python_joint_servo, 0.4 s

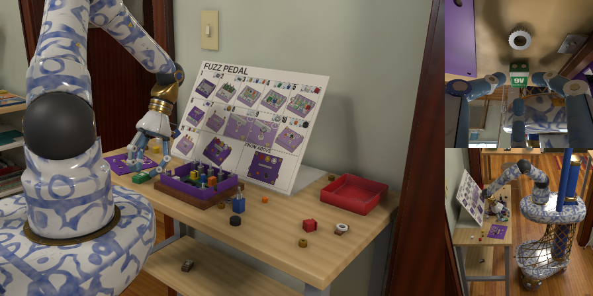R joints -54 45 -42 107 34 73 110, 355 165 33, -48 -3 -87, -38 -89 24, 41, tips 0 -29 146, 25 14 146, -25 14 146. Torso joints 532. Base. Camera -272 -591 432, 74 58 -34, 62 -78 0
arm.servo_j([-0.943, 0.777, -0.725, 1.868, 0.601, 1.276, 1.916])
arm.gripper.move(0.041)
arm.move_thumb(0.000, -0.029, 0.146)
arm.move_index(0.025, 0.014, 0.146)
arm.move_middle(-0.025, 0.014, 0.146)
torso.move(0.532)
base.move(0.000, 0.000, 0.000)

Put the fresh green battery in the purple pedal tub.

arm.servo_j([-0.937, 0.791, -0.716, 1.871, 0.612, 1.259, 1.908])
arm.gripper.move(0.042)
arm.move_index(0.025, 0.014, 0.147)
arm.move_middle(-0.025, 0.014, 0.147)
